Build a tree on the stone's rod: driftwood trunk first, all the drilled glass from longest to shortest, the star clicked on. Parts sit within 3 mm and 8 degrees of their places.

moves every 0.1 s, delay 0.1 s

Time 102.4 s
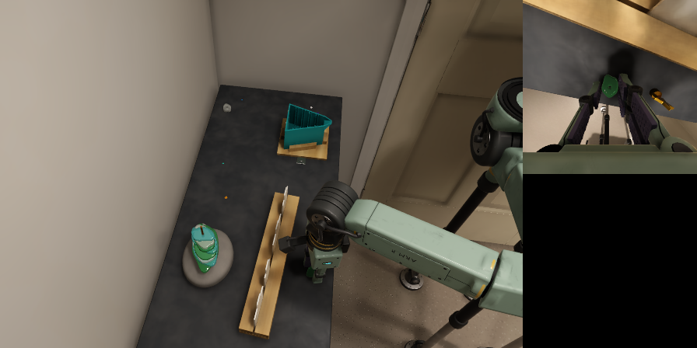C553 R531710339500600500491500600026e611641297

R498485500
R494474501500501500500
R487465502500502500500
R480459503500503499500
R475457504500504499500
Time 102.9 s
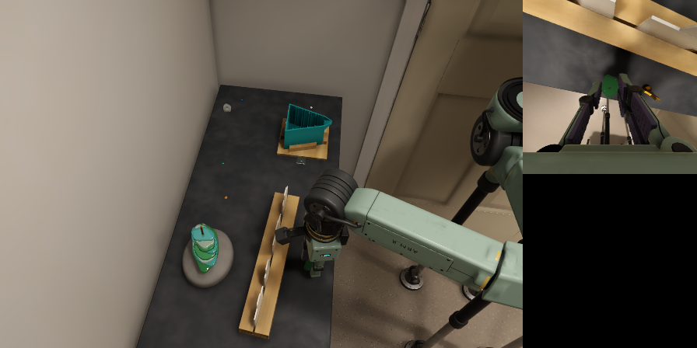C553 R527697339500600500493500600026e607634299

R471456504500505500500
R469457504500505500500
R465463505500504500500
R460467506499504501500
R455475507499505501500
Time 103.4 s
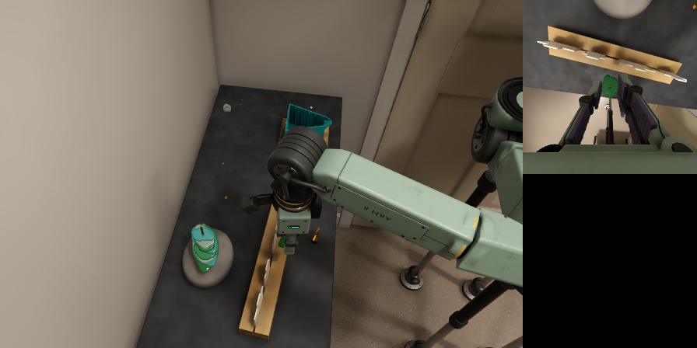C553 R510676341501600501501499600026e590626308

R452482507499505501500
R452490506500504500500
R454496506500504501500
R461500505499504501500
R469501504
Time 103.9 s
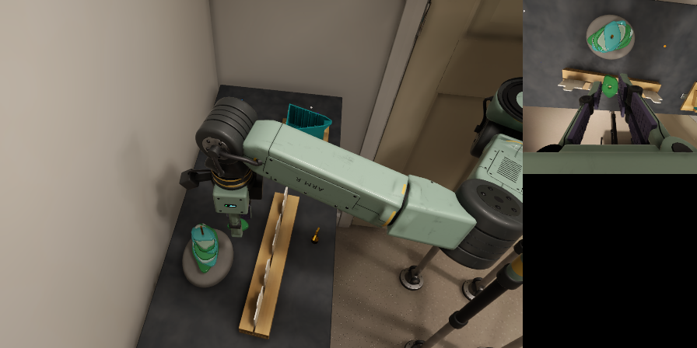C553 R486668345501600501509499600026e569626322

R479501502499501501500
R486501501500501501500
R493501500
hold
hold
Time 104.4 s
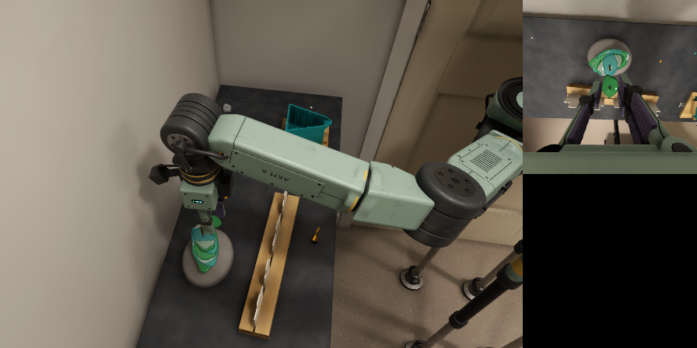C553 R477668346500600500512500599026e563627326

hold
R495502500
R490504501
R488507502
R489508501
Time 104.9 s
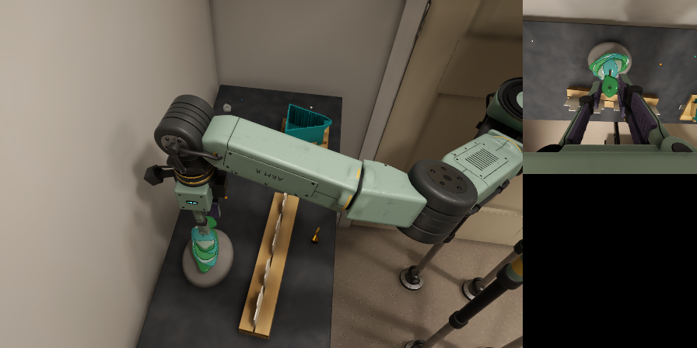C553 R474670346500600500512499599026e560628329

R493508500
R497508500
R500507500
R500506500
R500504500
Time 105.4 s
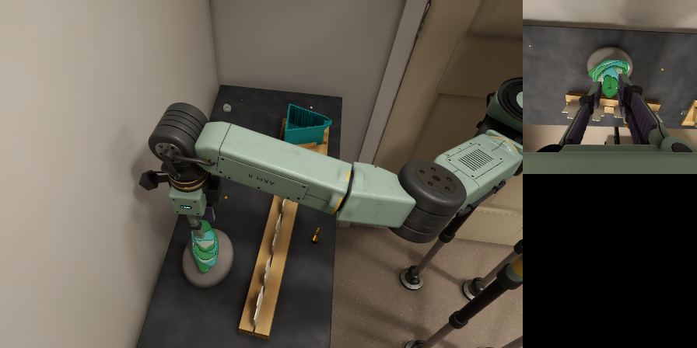C553 R472674346500600500512500599026e559630330

hold
hold
hold
R500506500
R500511500
R500513500
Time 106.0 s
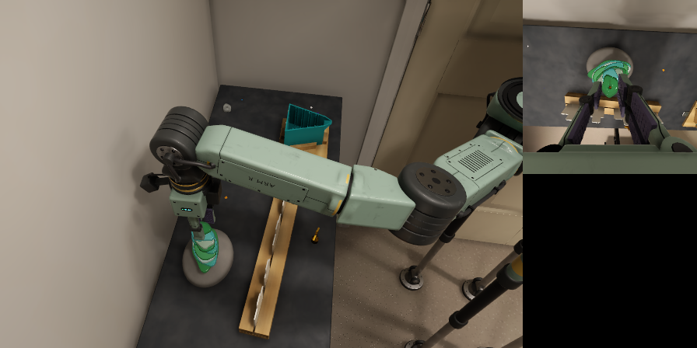C553 R472677346500600500512500599026e559631329

R500510501500500500517
R500506500
hold
hold
R500500500
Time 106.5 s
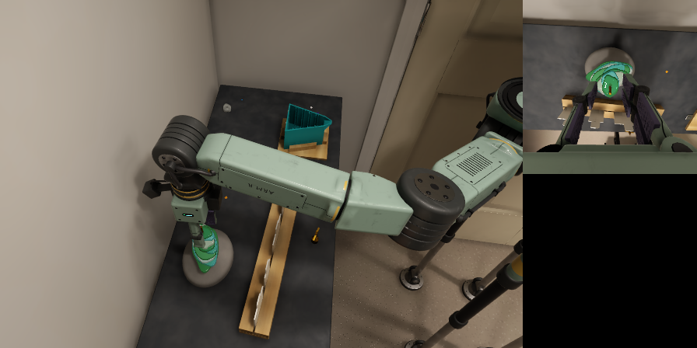C553 R472680346500600500512500599043e559632328

hold
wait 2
R500493500
R500484501500501500497
R500473508499503502500
R502469516499506503500
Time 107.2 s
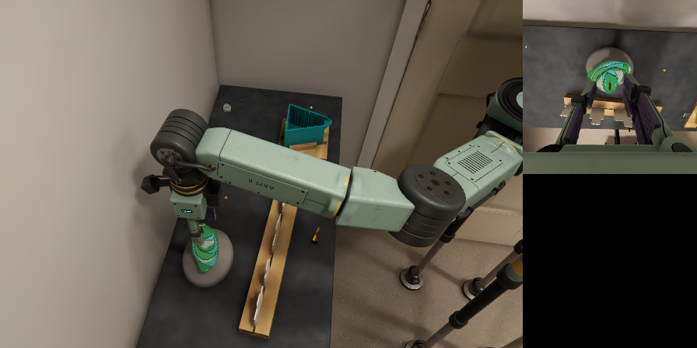C553 R472674347499600500513500599040e560630329

R503480531499510505500
R504497542498514507500
R504509547498517508500
R504512547498517509500
R505513547499517509500
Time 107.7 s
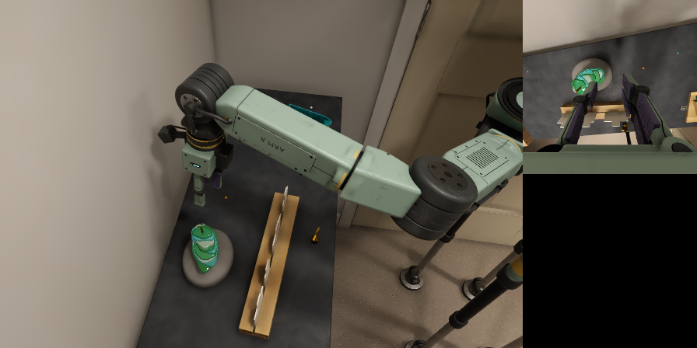C553 R474671368486599498537507592040e562626329

R505513548499517509500
R504513548498517508500
R504514550498517508500
R505514548499517508500
R505514549499517509500
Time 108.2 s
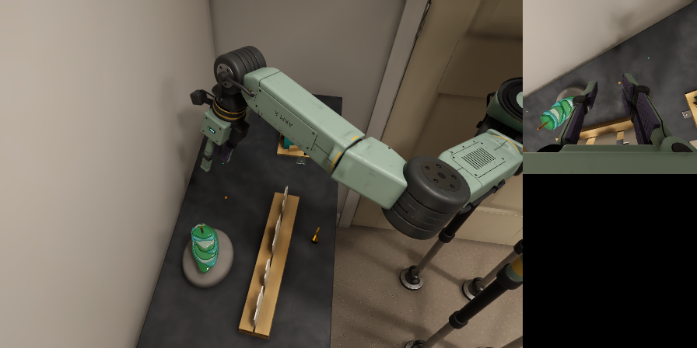C553 R476679394470595501562518576040e559628331

R504513547498517509500
R504513548498517509500
R505513548499517509500
R505513548499517508500e487510514
R505513548498517508500e486511516
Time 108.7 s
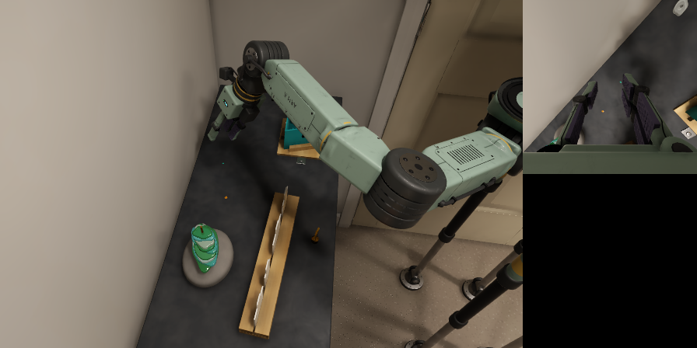C553 R479685420457590509578532553040e553632337

R505513549498517509500e486509519
R505512549499517509500
R505512548499517509500
R505513547498517509500
R504512545498516508500
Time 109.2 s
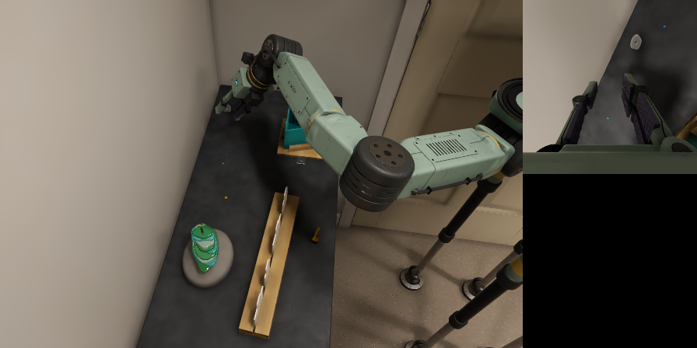C553 R481692446448582521584547525040e545636349

R504510539499514507500
R503509532499511506500
R503506523500508504500
R502504515500505503500
R501502507
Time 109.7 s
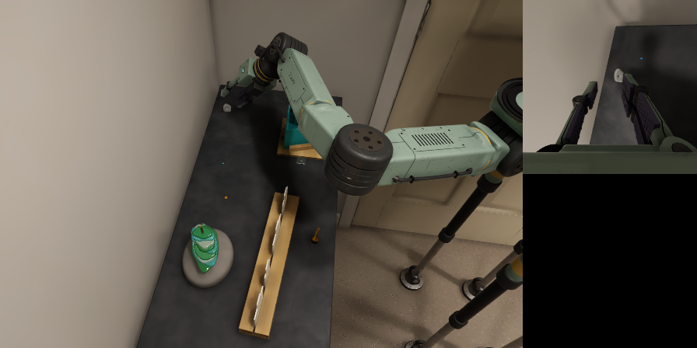C553 R482696461445578529583556509040e541639357

R500501502500501500500
hold
hold
R499501500499500498500
R498503501497500495500
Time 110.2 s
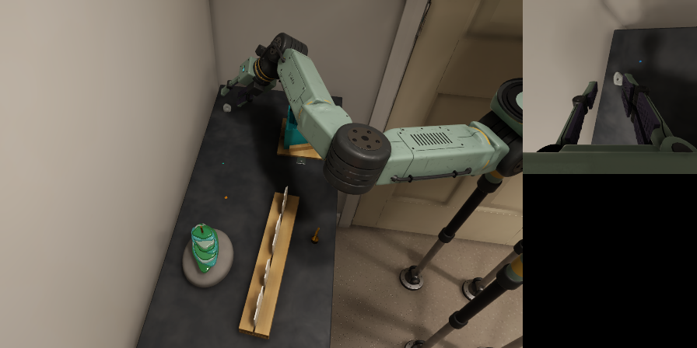C553 R482697462446579529583555508040e541639358

R496505502495500491500
R495507503493500487500
R495509503492500485500
R495509503491500485500
R495509503491500485500
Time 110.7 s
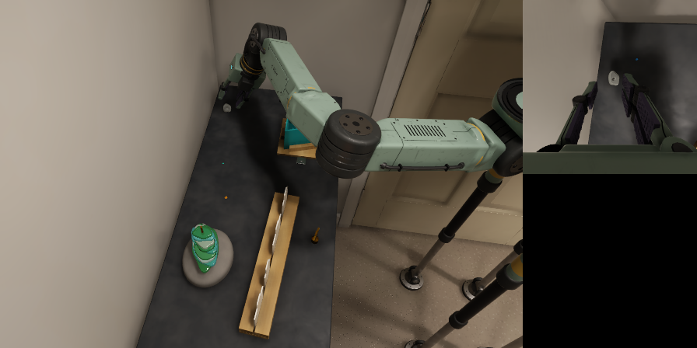C553 R480701463465592519594535502040e538640369

R494508503492500484500
R494508503492500485500
R495508503492500486500
R496508503492500487500
R496508503493500489500
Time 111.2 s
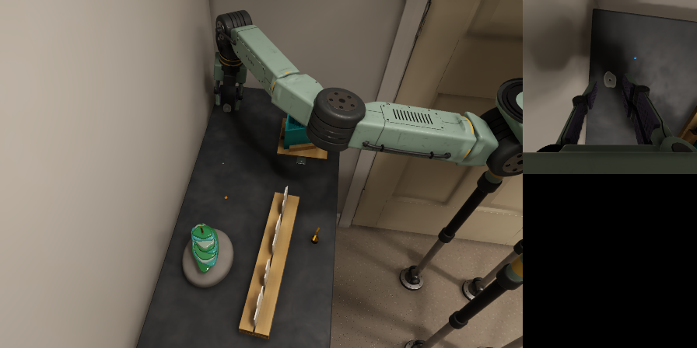C553 R477705465492600505600508498040e536645389

R497510502495499492500
R498511500497499496472
R499509500499500499500
R500505500
hold
